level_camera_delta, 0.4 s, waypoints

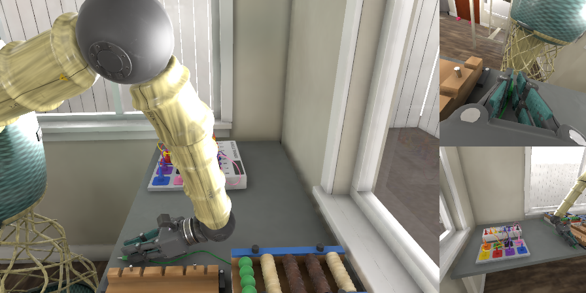R -227 544 578, -93 37 0, 0 0 100, 11. Camera 574, -1 41 91, 100 2 0

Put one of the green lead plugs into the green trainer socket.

R500456500500500500489
